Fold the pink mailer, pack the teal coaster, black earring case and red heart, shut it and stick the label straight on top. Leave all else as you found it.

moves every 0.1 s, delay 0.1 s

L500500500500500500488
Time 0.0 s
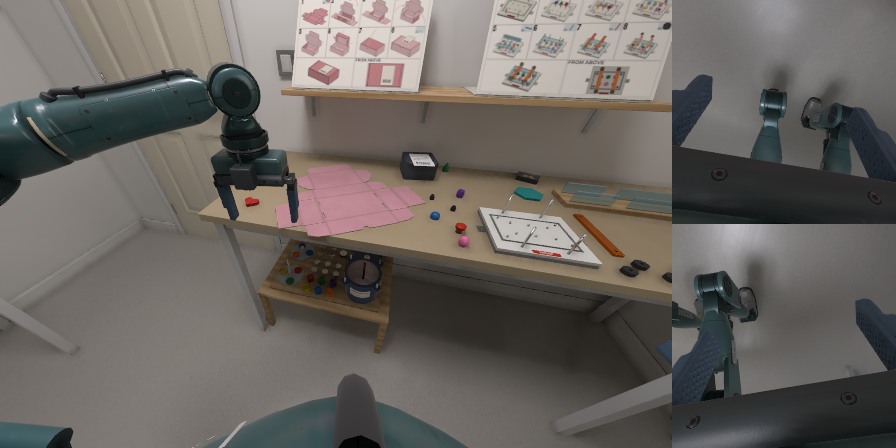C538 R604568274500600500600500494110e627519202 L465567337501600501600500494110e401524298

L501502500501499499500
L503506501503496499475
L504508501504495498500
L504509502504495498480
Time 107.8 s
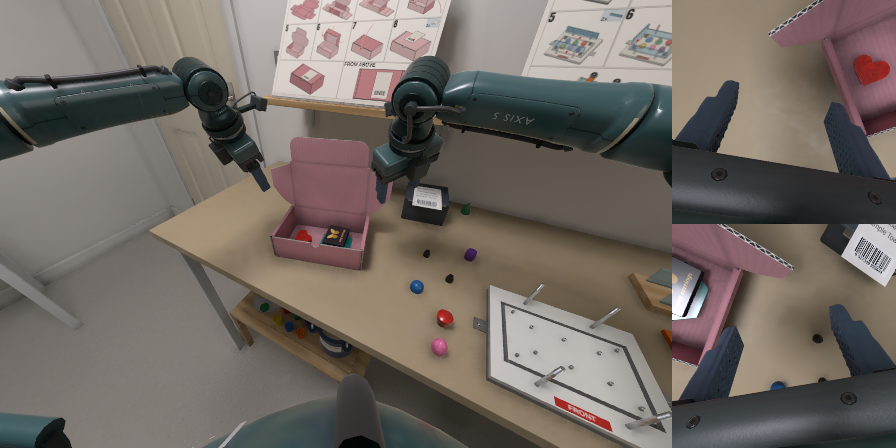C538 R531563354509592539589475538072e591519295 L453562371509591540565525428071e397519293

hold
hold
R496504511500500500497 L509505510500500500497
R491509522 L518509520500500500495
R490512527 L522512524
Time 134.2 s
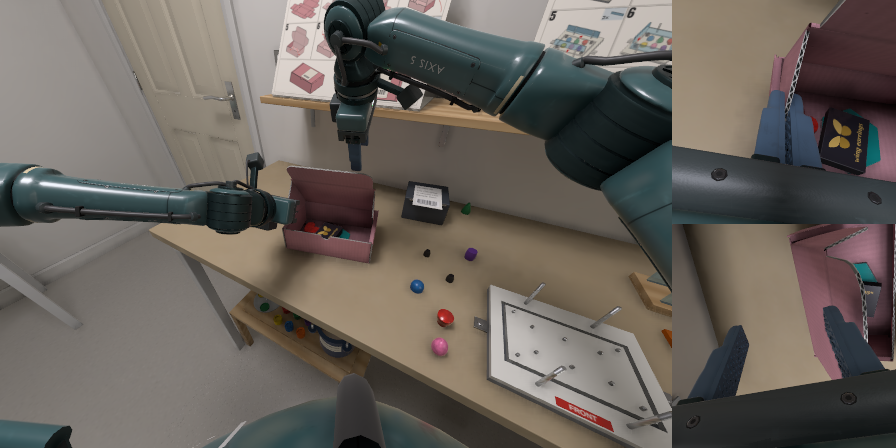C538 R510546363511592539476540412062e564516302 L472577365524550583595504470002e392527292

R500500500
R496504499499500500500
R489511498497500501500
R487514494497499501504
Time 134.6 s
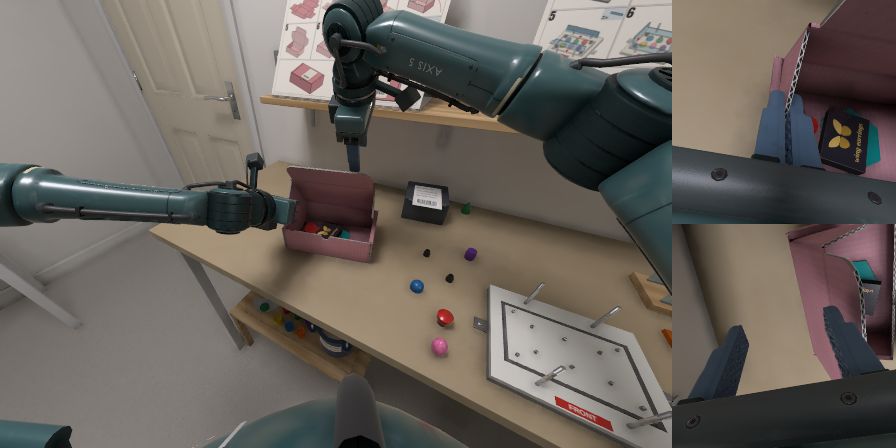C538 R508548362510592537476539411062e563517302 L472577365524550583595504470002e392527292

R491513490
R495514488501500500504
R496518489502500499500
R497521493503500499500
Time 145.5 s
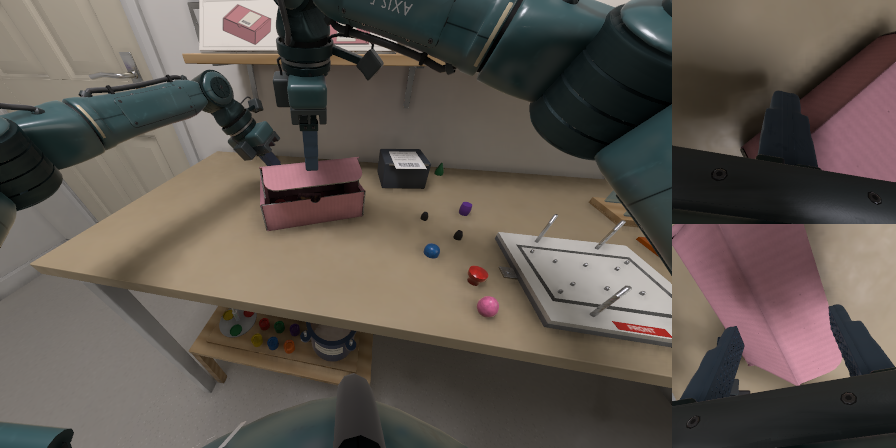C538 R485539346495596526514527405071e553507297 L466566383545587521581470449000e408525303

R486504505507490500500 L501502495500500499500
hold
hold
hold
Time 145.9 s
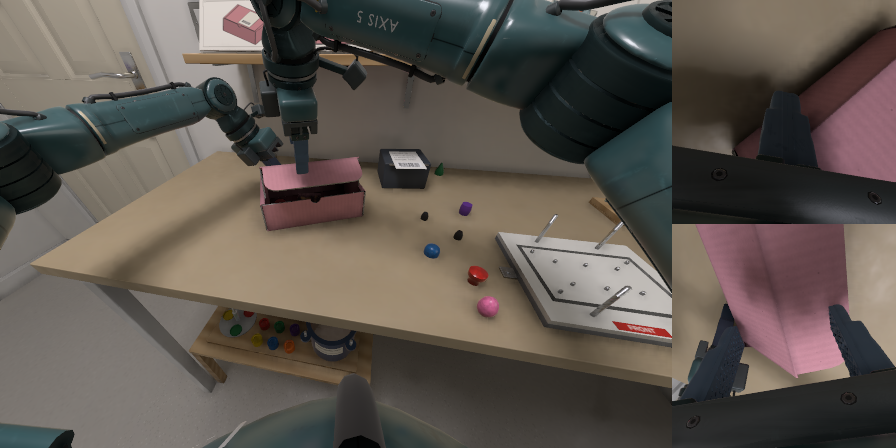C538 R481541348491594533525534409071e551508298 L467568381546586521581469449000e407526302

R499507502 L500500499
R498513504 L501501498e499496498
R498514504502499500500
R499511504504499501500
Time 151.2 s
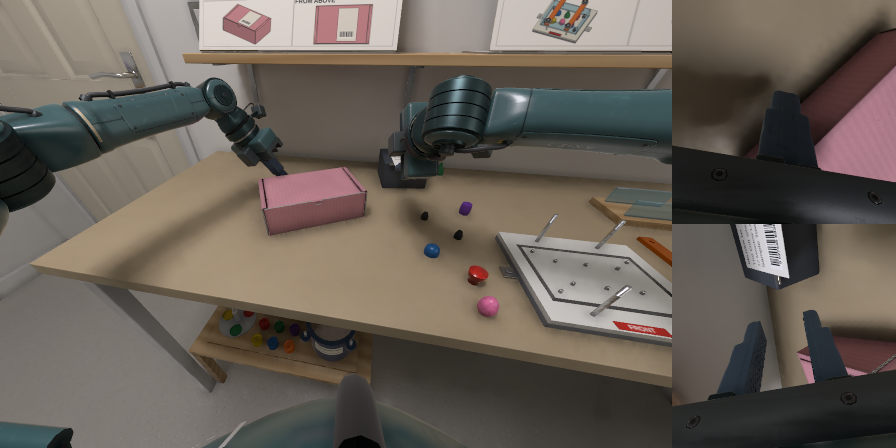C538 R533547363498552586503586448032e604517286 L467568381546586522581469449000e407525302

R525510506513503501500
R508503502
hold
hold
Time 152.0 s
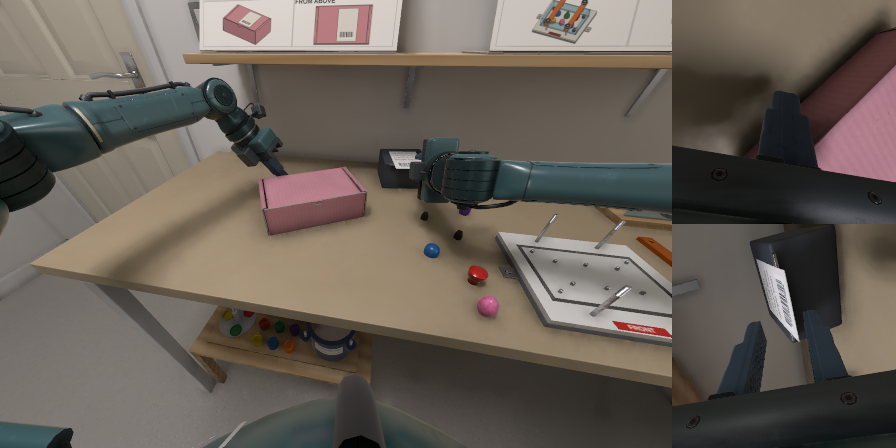C538 R544556371501534594500594466032e609526284 L467568381546586522581470449000e407525302

R499507522500499500497
R500503519
R500500511
hold
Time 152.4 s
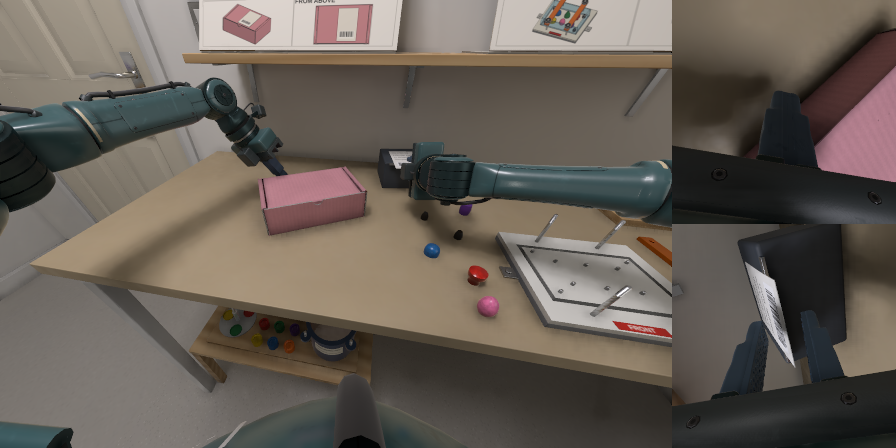C538 R543560381500534594500594466029e605529289 L467568381546586522581470449000e407525302

R500500500
R500500500500500500486
hold
hold
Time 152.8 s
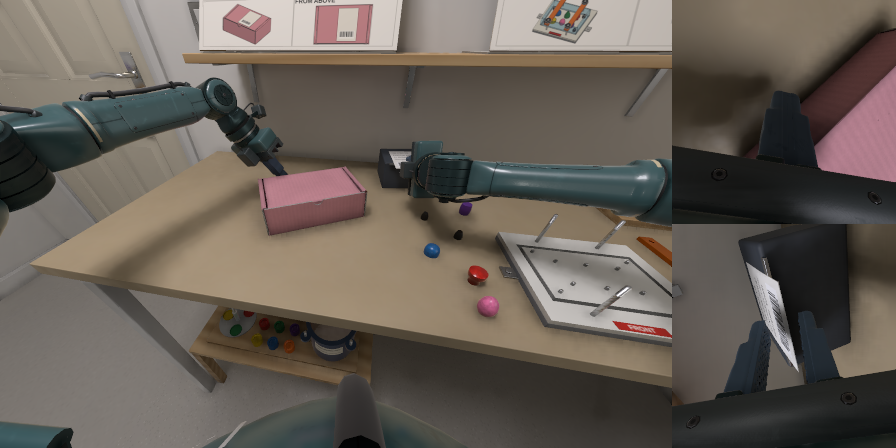C538 R543560382500534594500594466021e605529289 L467568381546586522581470449000e407525302

hold
R500500500500500500485
hold
hold
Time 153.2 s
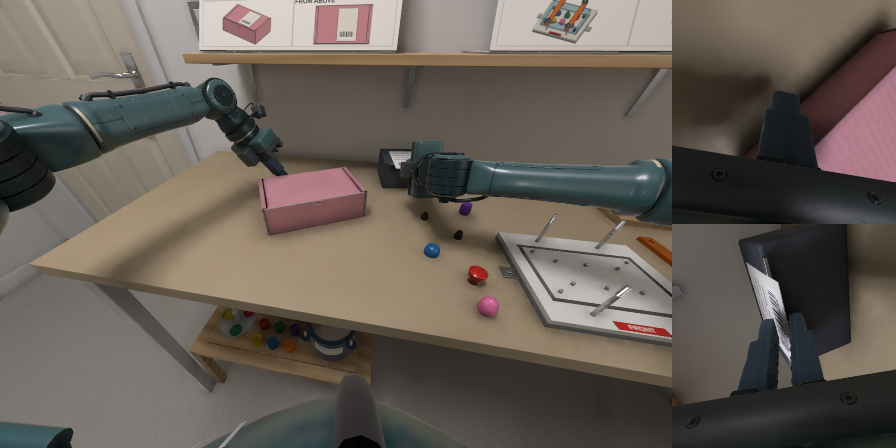C538 R543560382500534594500594466005e605529289 L467568381546586522581470449000e407525302

hold
hold
hold
R500494496e499489498 L493482501500499500500
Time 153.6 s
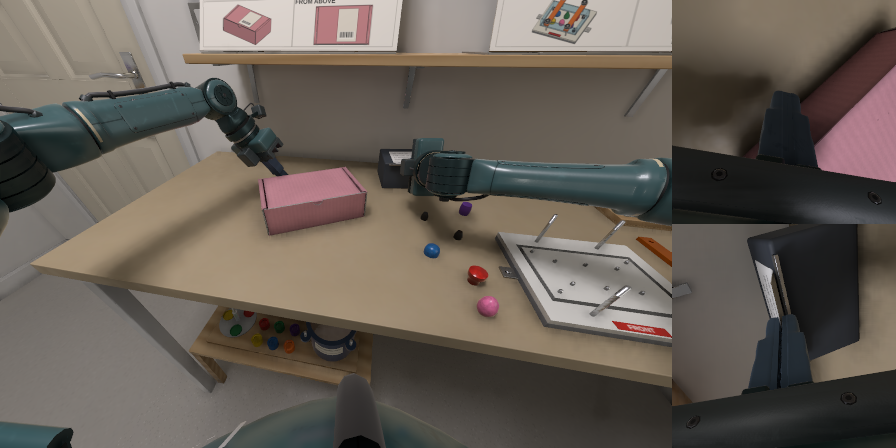C538 R543558382500532595499595468000e605529289 L467568381546586522581470449000e407525302

R499479492 L486466501499496500510
R498463484 L489466498499489498507
R495460481499499500500 L496480495497481497508
R479469481498497500500 L500491495496476496500
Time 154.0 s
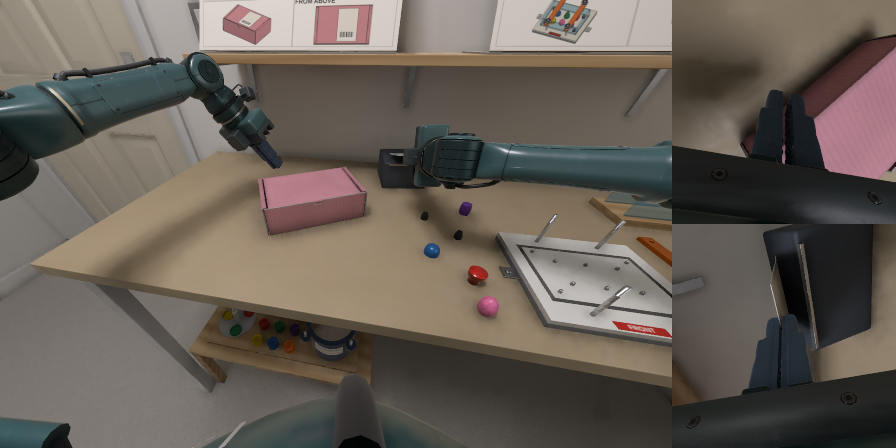C538 R542547378500534594500594466000e606521285 L463556380545586526585467460006e404519299

R462481482498494500500 L502493495496474496504e492486489
R453490483498492499500e481486509 L502495494495473496500
R451494484498491500500e478485510 L503494493495472496503
R449496483497491500500e476489512 L502494493496472495500
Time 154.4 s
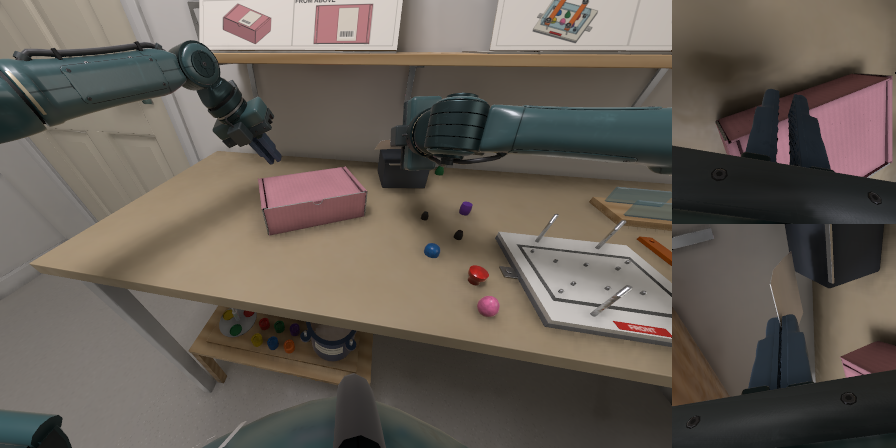C538 R526539369491537593504593464000e599515288 L464553378538585536592460498013e402513294

R449498483497491500500e474493513 L502494493496472495503
R449501483498492500500e473494513 L502495493495472495500
R449502483498492500500e471494512 L503494493495473496504
R449504483498491500500e470496511 L502494493495473496500
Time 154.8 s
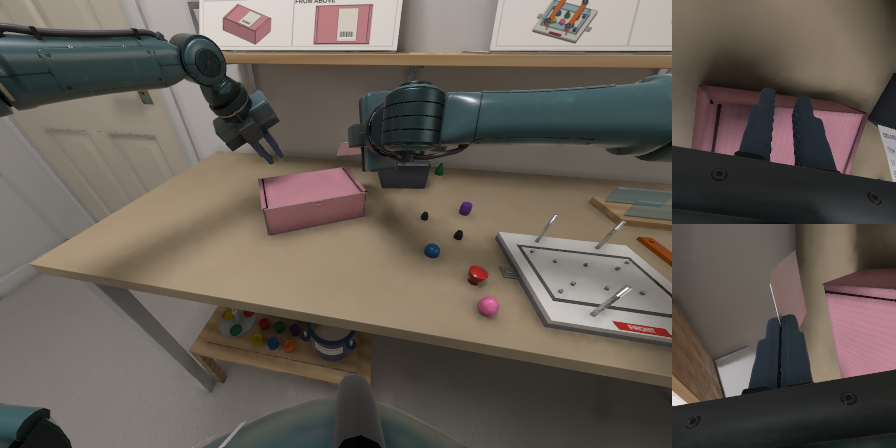C538 R507539362481540590509592461000e590513293 L464551375528585544583455533016e402508292

R453504484498491500500 L502495492495472495503
R472503490 L501495492496472495500
R491502497500498500500 L502494492496472496500
L502494492495472496500
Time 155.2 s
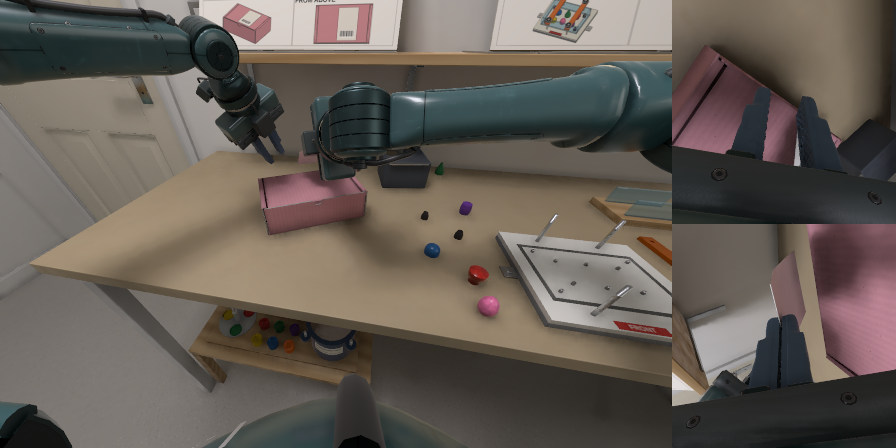C538 R489541356472542586513591460000e579511297 L465548371514587547556454569023e408499290

L502495491495473495504e515485497
L501495491496473495500
L502494491496472496500
R500500500 L502494491495472496500
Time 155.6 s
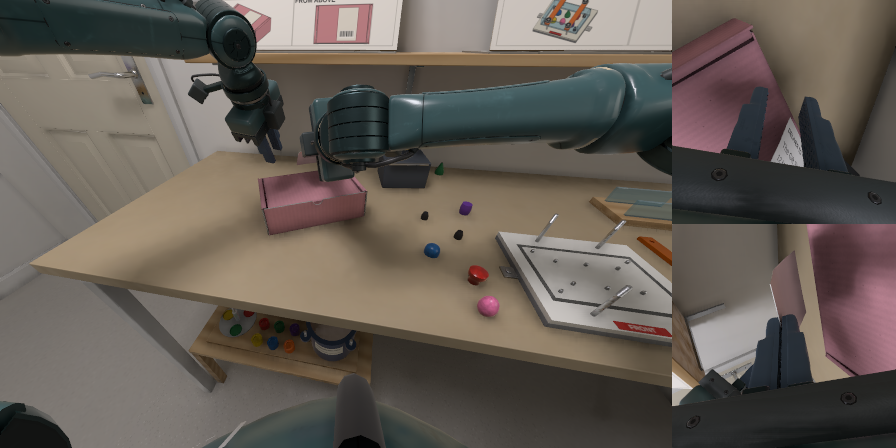C538 R489541356471542586513591460000e579511297 L466546368503589545524456586027e412495289

L502495490495473496500
L502495490496473495500e517490499
L502495491496474496500
L502497494498484498500
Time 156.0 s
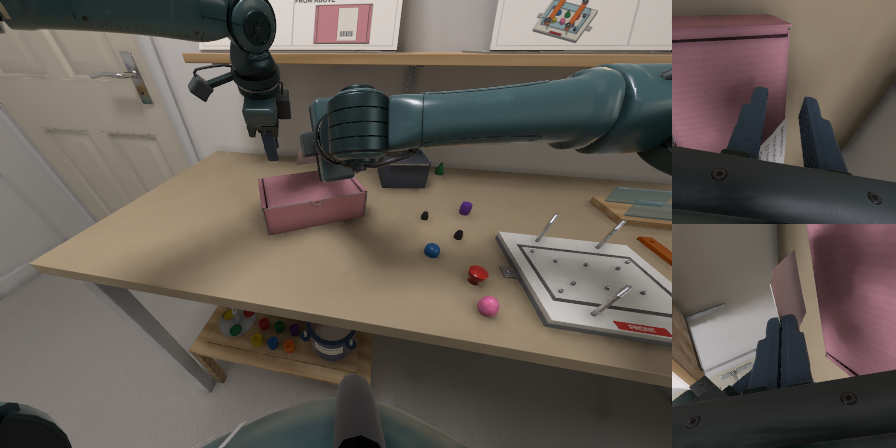C538 R489541356471542586513591460000e579511297 L467544364492592537484462591027e420491288

L501499498499495499500
hold
L500500501500500500500
hold
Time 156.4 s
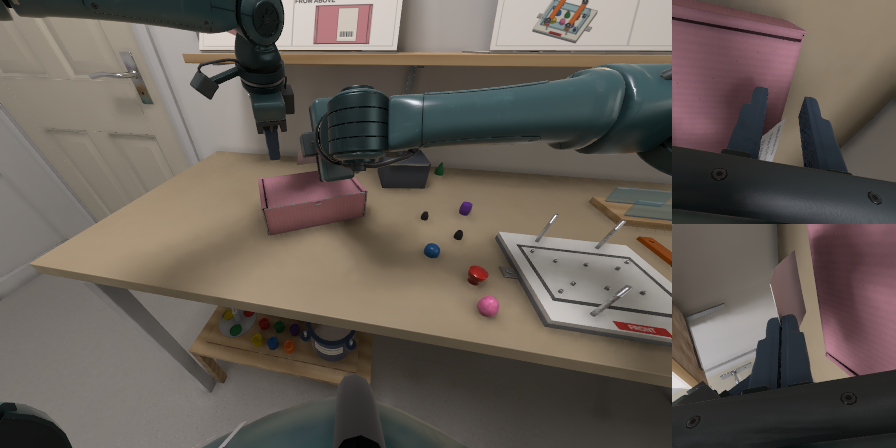C538 R489541356471542586513591460000e579512297 L467543362489594533470465589027e422490289

R500502500 L501501500499500500500
R500511498500499500500 L509505502495500498500
R500523496 L520510505491499497500
R502529494500499500500 L528514509488499496500
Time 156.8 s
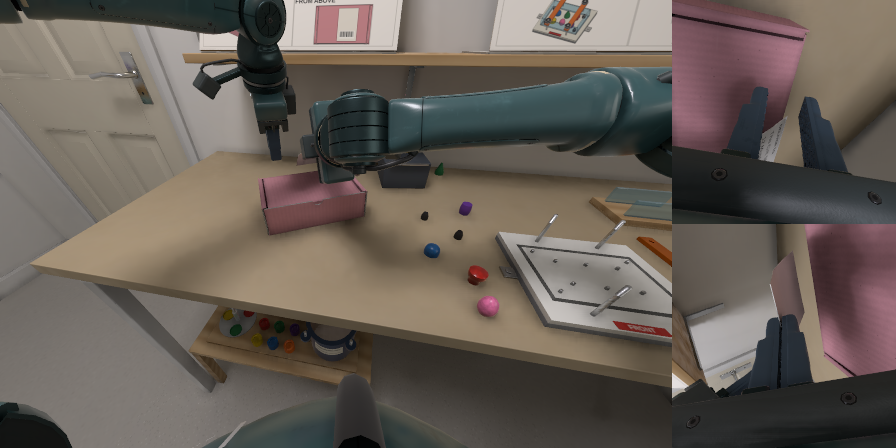C538 R489543355470542586514591460000e579512297 L469544363490595531469468590027e424491290

R503529492 L532516512486500495500
R503527492 L531520511486500495500
R503523493 L527524509488500496500
R501513495 L518524506493500497500
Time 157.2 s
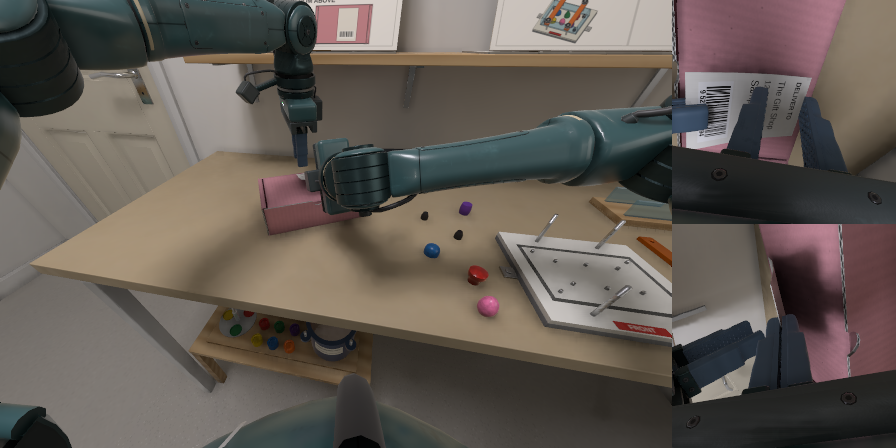C538 R490555352470542586514591460000e580519299 L482551367496599511467488594027e438501301

L510523502496500499500e510512506
L504519500e503506503
R500500500500500500513 L501515500e499503501
R500498500 L499509501
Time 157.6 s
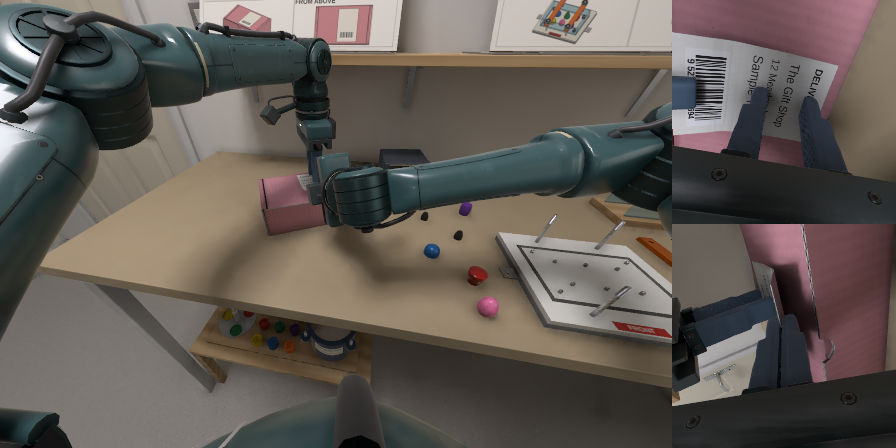C538 R490559351470542585514591460000e581521300 L487561368498600503467497594027e445508305

R501495498500500500512 L499508501500500500500
R504494489
R506493482 L499506500
R507492477e507488493 L500499498
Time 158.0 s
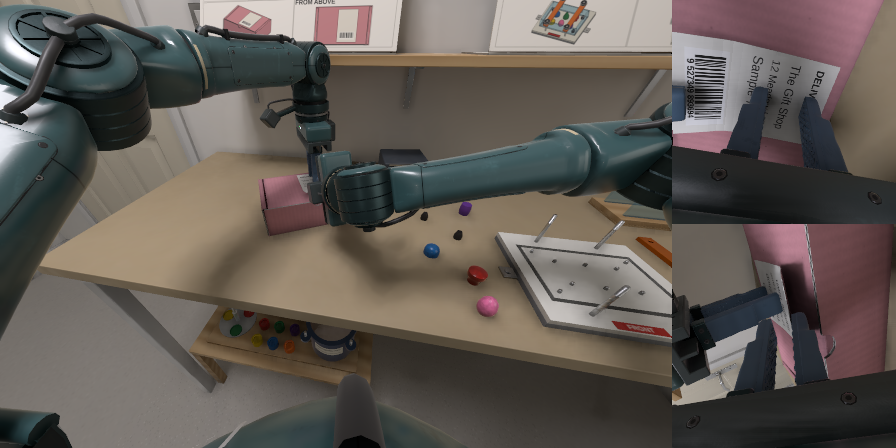C538 R491557349470542585514591460015e582520299 L487561368500600503467497594027e444508305

R508489475 L502492493
R509484474 L507491480
R508480475 L510496470
R507480479 L507508477
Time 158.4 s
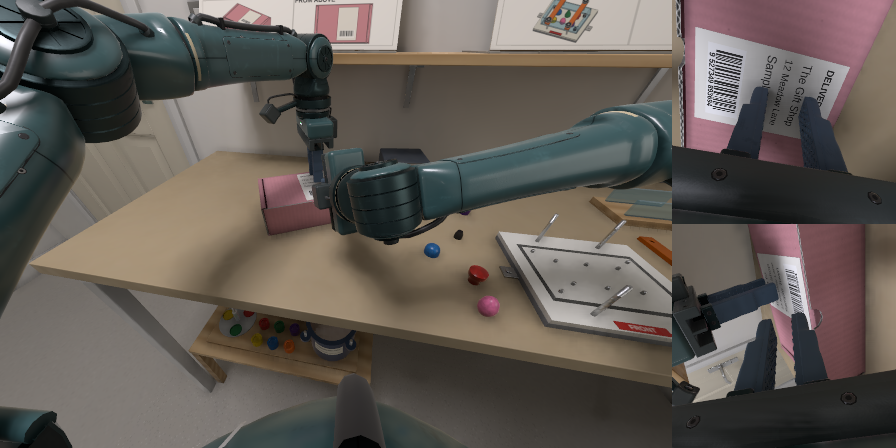C538 R495551337470542585514591460015e586513295 L490559362499600503467497594027e441503302

R505481485 L503515490
R503488493 L501513498
hold
hold
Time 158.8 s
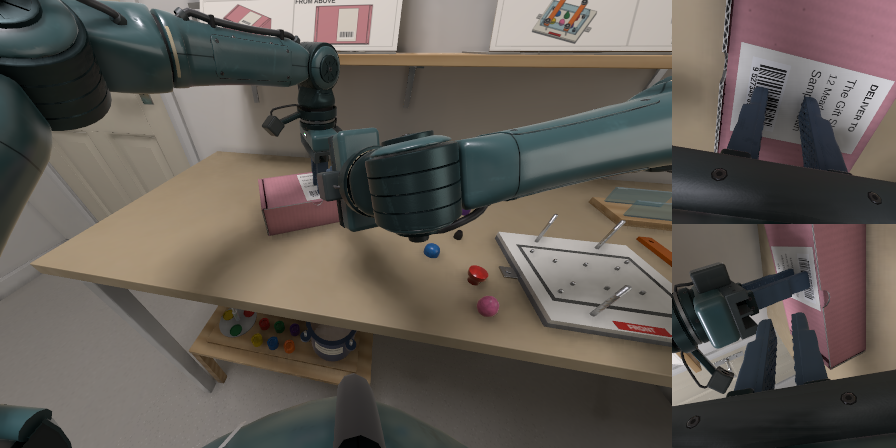C538 R497544332470542586514591460015e588510293 L491562358499600504467496594027e439502302

hold
hold
R511496503500500500512 L499488498500500500503
R522492505500500500524 L498471495501500501516e500485491
R527490504 L493461491504500502500e495477484
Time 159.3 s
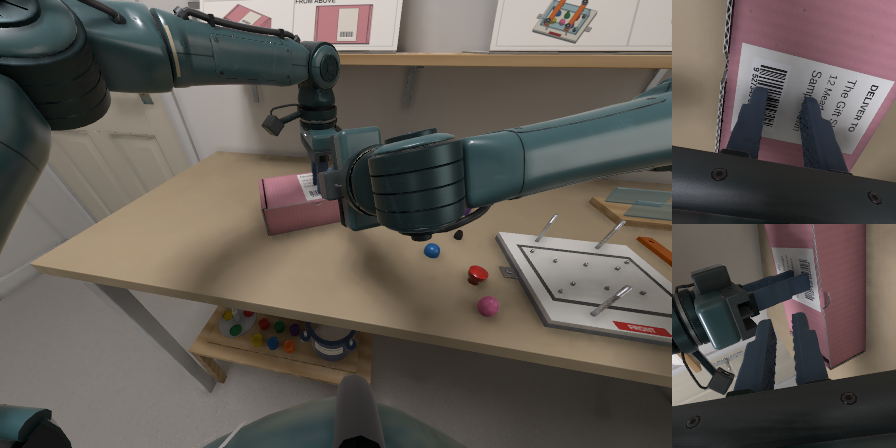C538 R499544332470542585514591460020e590510291 L491560357499600504467496594030e439502302

R527490504500500500522 L488464486506500502517e487475481
R527491505 L485467485507500502500
R525491504 L486469485507500503500
R515495503 L492481490505500502500
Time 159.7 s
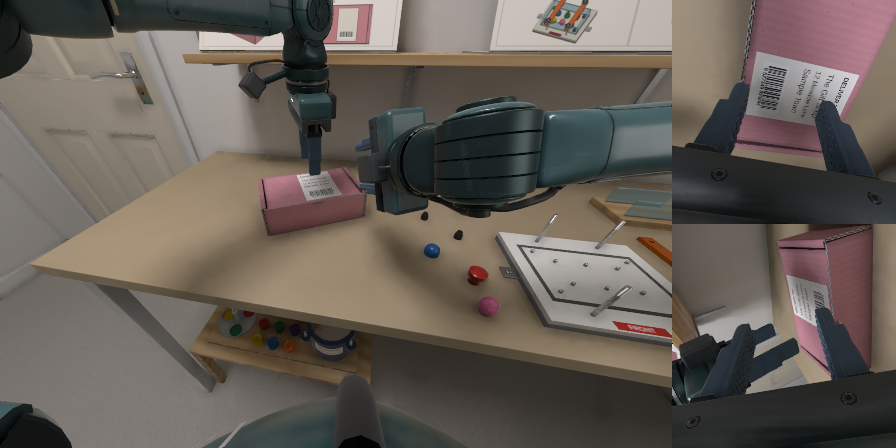C538 R512539335470542586514591460051e605512283 L486543352496599514467486593056e432490292

R505498501
hold
hold
L500500500
